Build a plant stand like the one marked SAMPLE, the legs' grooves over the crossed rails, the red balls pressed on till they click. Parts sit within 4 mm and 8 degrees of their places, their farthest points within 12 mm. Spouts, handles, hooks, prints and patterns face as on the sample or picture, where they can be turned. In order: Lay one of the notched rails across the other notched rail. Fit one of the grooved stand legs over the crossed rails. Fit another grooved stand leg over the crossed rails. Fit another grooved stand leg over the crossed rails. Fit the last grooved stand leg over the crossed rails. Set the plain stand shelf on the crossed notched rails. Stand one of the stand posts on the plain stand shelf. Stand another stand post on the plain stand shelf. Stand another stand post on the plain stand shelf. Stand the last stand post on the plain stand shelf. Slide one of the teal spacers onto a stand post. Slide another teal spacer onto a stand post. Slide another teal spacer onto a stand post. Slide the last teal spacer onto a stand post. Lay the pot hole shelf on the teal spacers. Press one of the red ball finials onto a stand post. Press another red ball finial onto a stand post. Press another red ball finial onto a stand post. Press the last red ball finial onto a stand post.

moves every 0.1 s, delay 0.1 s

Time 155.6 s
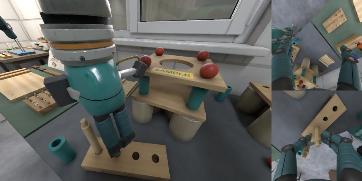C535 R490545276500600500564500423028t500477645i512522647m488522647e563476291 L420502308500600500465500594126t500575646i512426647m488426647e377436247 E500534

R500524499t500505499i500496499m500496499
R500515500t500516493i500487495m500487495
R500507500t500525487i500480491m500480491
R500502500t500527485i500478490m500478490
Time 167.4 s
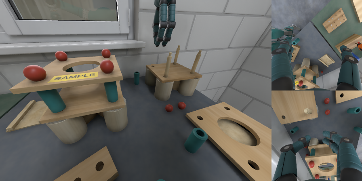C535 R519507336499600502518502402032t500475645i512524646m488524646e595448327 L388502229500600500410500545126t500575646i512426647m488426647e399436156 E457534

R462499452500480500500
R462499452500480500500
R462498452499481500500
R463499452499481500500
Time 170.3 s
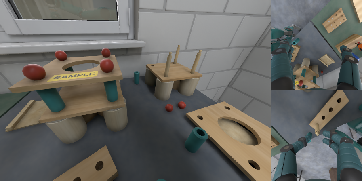C535 R451530246500600501599500488032t500475645i512524646m488524646e495470307 L388502229500600500410500545126t500575646i512426647m488426647e399436156 E457534

R500540500t500504500i500497500m500496500
R501538500t500512500i500489500m500489500
R501533500i500489500m500489500
R500524500t500502500i500499500m500499500
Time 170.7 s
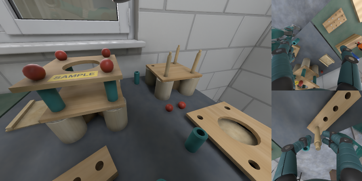C535 R451546246500600501599500488024t500479645i512521646m488520646e496478305 L388502229500600500410500545126t500575646i512426647m488426647e399436156 E457534

R500515500t500510496i500492497m500492497
R500508501t500503500i500497500m500497500
Rt500509497i500493498m500492498
Rt500518491i500485494m500486494
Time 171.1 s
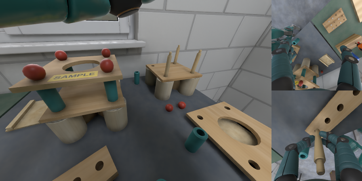C535 R451554246500600501599500488009t500488644i512514646m488513645e496483305 L388502229500600500410500545126t500575646i512426647m488426647e399436156 E457534

Rt500527483i500478489m500479489
Rt500523486i500481491m500481491
R500499500t500522488
R500493500m500482492
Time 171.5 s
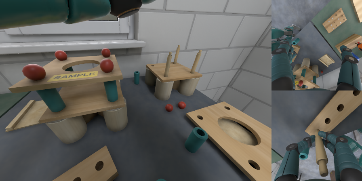C535 R451554246500600501599500488004t500490643i512512645m488511645e496483305 L388502229500600500410500545126t500575646i512426647m488426647e399436156 E457534

R500486500
R499476500t500521489i500482492
R499468499
R500459499
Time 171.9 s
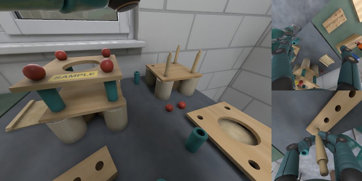C535 R451548246500600501599500488004t500490643i512512645m488511645e496480305 L388502229500600500410500545126t500575646i512426647m488426647e399436156 E457534

R500451500
R500445501t500520490i500483493m500483493
R500441500t500519490
R500440500t500520489i500482492m500483492
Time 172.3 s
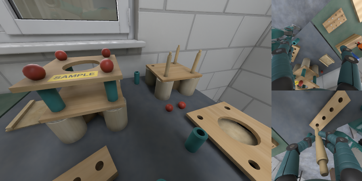C535 R450528246499600501599501488004t500490643i512512645m488511645e495468307 L388502229500600500410500545126t500575646i512426647m488426647e399436156 E457534

R500439500e499462498
R500442500e500463496
R501445501t500519490i500483493
R504456504500502499500i500484493m500484493e506471499
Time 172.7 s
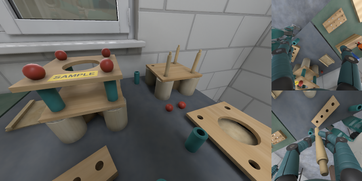C535 R451502246500600501599500488004t500490644i512512645m488511645e495453306 L388502229500600500410500545126t500575646i512426647m488426647e399436156 E457534

R509470510500504499500e512470505
R516485520500509500500t500518491m500485493e521480517
R525499529500513500500t500513494i500488495m500489495e528495527
R532506538500516500500t500511495i500490496m500490496e536503534
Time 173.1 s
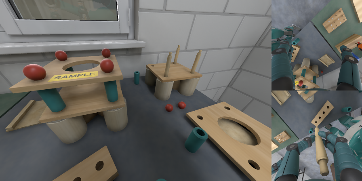C535 R454488251500600501598500481004t500490644i512512646m488511645e501442309 L388502229500600500410500545126t500575646i512426647m488426647e399436156 E457534

R537508544500518500500
R539509545500519500500t500512494
R539509546500520500500t500514493i500488495m500488495
R538510545500519499500t500516492i500486494m500487494
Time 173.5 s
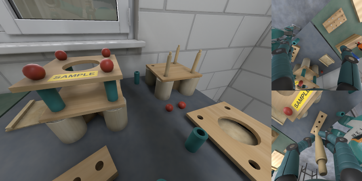C535 R470491269499600500590501456005t500489644i512512646m488511646e519444325 L388502229500600500410500545126t500575646i512426647m488426647e399436155 E457534

R539510545500519499500t500517492m500486494e561504521
R538509545500520499500e563502515
R538509547501520499500e565502510
R537509548501519500500
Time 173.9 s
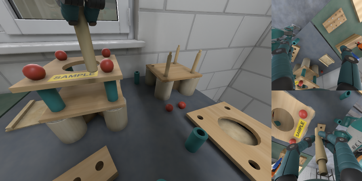C535 R486495289500600500573500431005t500490644i512512646m488511646e546446334 L388502229500600500410500545126t500575646i512426647m488426647e399436155 E457534

R535510549500520500500
R531509551500520499500t500515492m500487494
R528509552500520499500
R526509553501519500500
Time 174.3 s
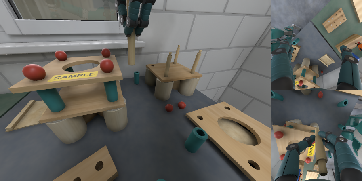C535 R501499311500600500549500413005t500490644i512512646m488511646e572448335 L388502229500600500410500545126t500575646i512426647m488426647e399436155 E457534

R523509555501519500500
R521509556500520500500
R520510557500520500500
R519510557501519500500
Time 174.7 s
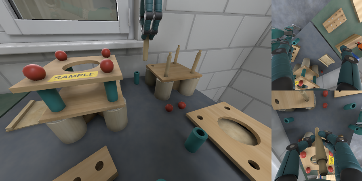C535 R511503335500600500522500402005t500490644i512512646m488511646e586448331 L388502229500600500410500545126t500575646i512426647m488426647e399436156 E457534

R519509557501520499500
R519509557501520499500
R519510556501519500500
R519510554501519500500
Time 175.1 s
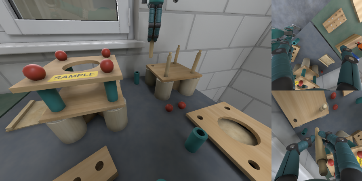C535 R519508360501600500492500400005t500490644i512512646m488511646e588451330 L388502229500600500410500545126t500575646i512426647m488426647e399436156 E457534

R517509551501518500500
R513509541501514500500e488506505
R510510530501510500500e490505504
R505517517501506500500e493506503
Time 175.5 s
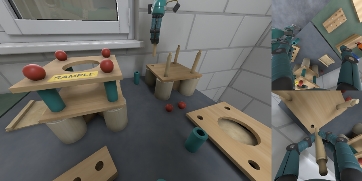C535 R527512381501600500467500406005t500490644i512512646m488511645e584454333 L388502229500600500410500545126t500575646i512426647m488426647e399436155 E457534

R502525507
R500524501
R499517500
R499509500
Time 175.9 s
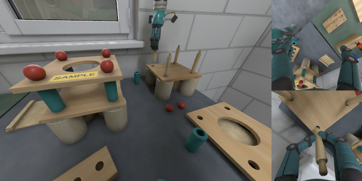C535 R528521386501600500462501408005t500490644i512512646m488511645e582458333 L388502229500600500410500545126t500575646i512426647m488426647e399436156 E457534

hold
hold
hold
hold
R500502500499500501500
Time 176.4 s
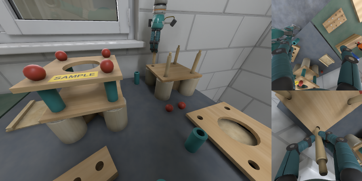C535 R528523386501600501462501407005t500490644i512512646m488511645e582458334 L388502229500600500410500545126t500575646i512426647m488426647e399436156 E457534

R499504500497500502500
R499506501497500502500
R499506501497500501500
R500508501498500501500
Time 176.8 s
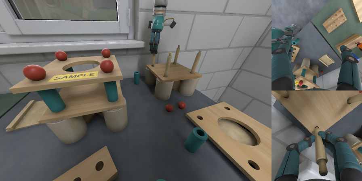C535 R528525386498600497462497408005t500490644i512512646m488511645e581460334 L388502229500600500410500545126t500575646i512426647m488426647e399436156 E457534

R500510500
R500512500
R500514499
R500515499
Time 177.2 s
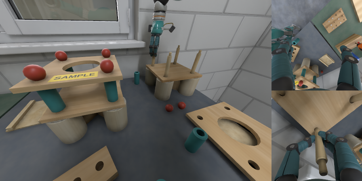C535 R528530386498600496462495408005t500490644i512512646m488511645e581462334 L388502229500600500410500545126t500575646i512426647m488426647e399436156 E457534

R500515500
R501519500t500516492i500485493m500486493
R501522500t500517492m500485493
R501521500t500518491i500484493m500484493
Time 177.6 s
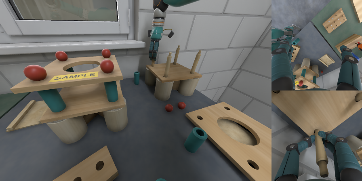C535 R528535386497600496462495408004t500490644i512511645m488511645e580464335 L388502229500600500410500545126t500575646i512426647m488426647e399436156 E457534

R501518499t500519490i500483492m500483492
R501513499
hold
Rt500520490
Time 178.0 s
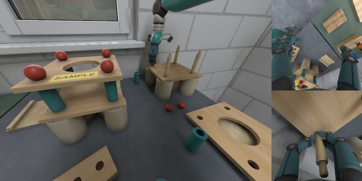C535 R528539386497600496462495408004t500490643i512511645m488511645e580466335 L388502229500600500410500545126t500575646i512426647m488426647e399436156 E457534

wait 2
R500504500
R500502500t500515492i500486494m500487494
R500501500t500505498i500495498m500495498
Rt500499500i500501500m500501500
R500500500t500498500i500502500m500502500
Rt500497500i500503500m500503500
